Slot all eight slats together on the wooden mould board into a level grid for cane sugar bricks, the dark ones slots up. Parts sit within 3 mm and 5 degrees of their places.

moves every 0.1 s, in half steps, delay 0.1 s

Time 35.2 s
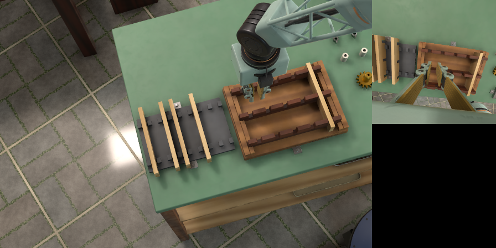C570 R524815386502600500597498526018e586641343

R373504471
R378508470
R395524476
R419540481
R451544488
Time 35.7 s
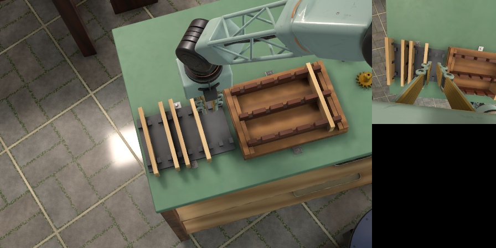C570 R492817379502600500597498526018e568654339

R476536494
R494520500
hold
hold
hold
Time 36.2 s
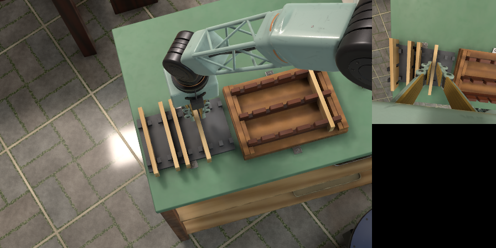C570 R486824377500600500597500526018e563660339

R498514499
R498526499
R500526500
R500518500
R500508500
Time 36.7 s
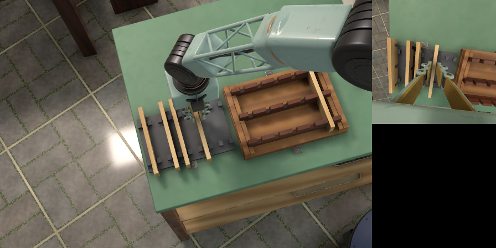C570 R485828377500600500597500526018e562662340

R500504500
hold
R500500500500500500482
hold
hold
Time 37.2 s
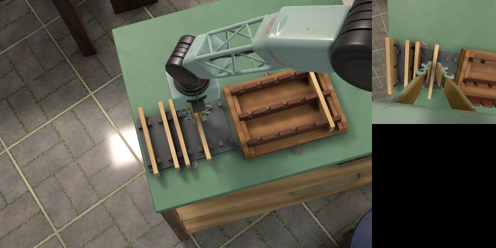C570 R485830377500600500597500526018e561662340

hold
hold
hold
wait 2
R500476500
R502448501
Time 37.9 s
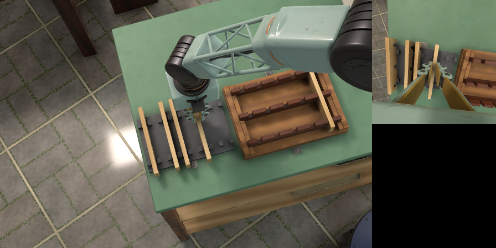C570 R485828377500600500597500526011e562661340

R513420501
R528412505
R562430513
R591460521
R606488527
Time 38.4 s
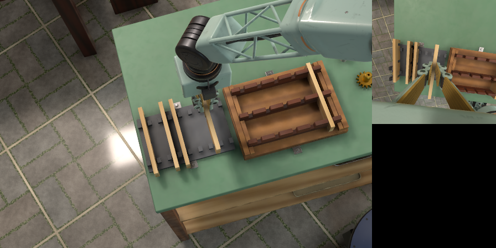C570 R495811379499600501597501526011e572649337

R610496527
R610500527
R613500526
R611500525
R611500525
